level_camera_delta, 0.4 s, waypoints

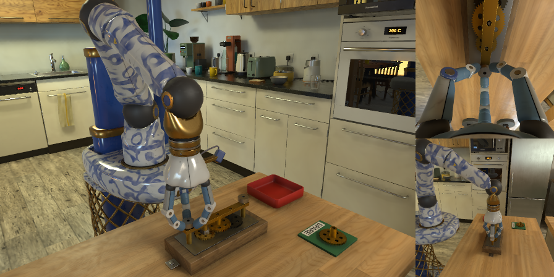R -47 351 538, 0 100 0, 22 0 -98, 19, tips 0 -18 146, 15 9 146, -15 9 146. Base. Camera 1288, -1 31 95, 100 2 0

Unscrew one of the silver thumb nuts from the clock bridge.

R498500501501394501485t500512494i485491492m514493492 B500500500
